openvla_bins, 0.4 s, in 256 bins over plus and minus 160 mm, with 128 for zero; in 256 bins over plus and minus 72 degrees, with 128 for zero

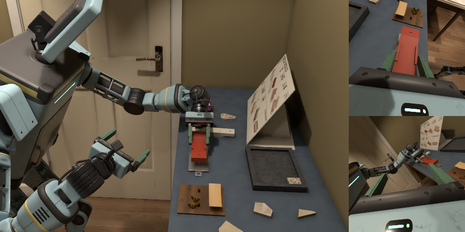R -133 80 1055, 41 -37 83, 85 50 -20, 110. L 96 100 1398, -5 89 -46, -100 -3 5, 56. Base. Camera 1662, 0 -88 -48

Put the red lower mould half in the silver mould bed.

128 128 128 128 128 128 255 128 129 129 128 128 128 115 128 128 128
